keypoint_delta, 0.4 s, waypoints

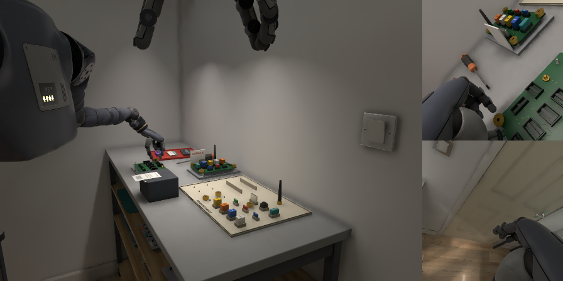R -9 -40 305, 0 100 0, 100 0 6, 96, tips 15 -12 123, 21 106 124, 4 106 125, -13 107 122, -28 104 102. L -261 361 1306, -1 100 0, -97 -1 -23, 14, tips 15 -27 124, 15 -68 125, 7 -44 68, -10 -41 61, -22 -40 55. Base. Camera 414, 0 21 98, 100 0 0

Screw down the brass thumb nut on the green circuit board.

R500500499 L499500500512499477490499524t500501501i500500500m500500503r500500503l501501504 B500500500
